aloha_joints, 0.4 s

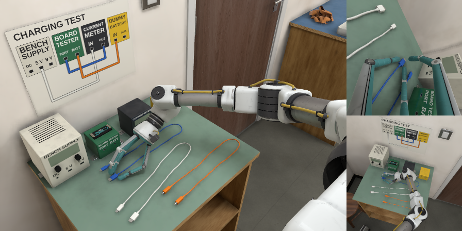R joints 60 27 -72 64 123 -60 -23, 636 28 818, -7 85 -52, 84 34 43, 30, tips 0 -21 199, 19 11 200, -18 11 199. Torso joints 387. Camera 13 280 1593, 60 -49 -64, -64 -77 -1
[1.054, 0.478, -1.256, 1.109, 2.149, -1.052, -0.399, 0.17, 0.000, -0.021, 0.199, 0.019, 0.011, 0.200, -0.018, 0.011, 0.199, 0.387]

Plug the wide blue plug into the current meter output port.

[1.052, 0.468, -1.255, 1.092, 2.146, -1.055, -0.407, 0.12, 0.000, -0.017, 0.199, 0.014, 0.009, 0.200, -0.014, 0.008, 0.199, 0.387]
